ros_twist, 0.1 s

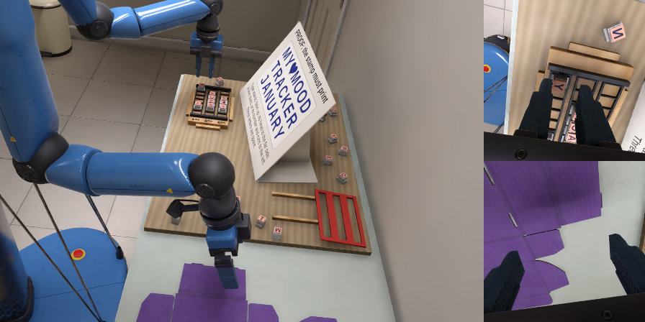R 417 -419 127, 24 -10 -97, 37 93 0, 94. L 538 294 97, 0 0 -100, 96 -30 0, 28. Base. Camera 198 -880 839, 30 68 -67, 95 -30 12

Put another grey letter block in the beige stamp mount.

right_twist: {linear: {x: 0.000, y: 0.000, z: 0.000}, angular: {x: 0.00, y: 0.00, z: 0.00}}
right_gripper: {position: 0.094}
left_twist: {linear: {x: 0.144, y: 0.108, z: 0.001}, angular: {x: 0.00, y: 0.00, z: 1.11}}
left_gripper: {position: 0.028}
cmd_vel: {linear: {x: 0.000, y: 0.000}, angular: {z: 0.00}}
